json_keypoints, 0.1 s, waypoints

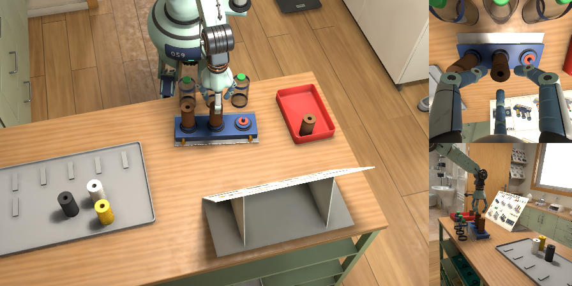R 476 174 161, 1 0 -100, 36 93 0, 54, tips 0 -34 146, 31 18 146, -30 17 146. Base. Camera 1392 249 1276, -56 -5 -83, -10 99 1
{"arm": {"points": [474.7, 173.9, 281.3, 462.5, 139.7, 161.1, 488.8, 208.7, 161.5], "thumb": [0.0, -34.4, 146.1], "index": [30.8, 17.6, 146.0], "middle": [-30.4, 17.2, 146.3]}, "base": [0.0, 0.0, 0.000]}

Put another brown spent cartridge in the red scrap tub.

{"arm": {"points": [474.3, 173.5, 269.4, 462.0, 139.1, 149.2, 488.4, 208.7, 149.6], "thumb": [0.0, -34.7, 145.7], "index": [30.8, 17.7, 146.0], "middle": [-31.0, 17.8, 146.3]}, "base": [0.0, 0.4, 0.001]}
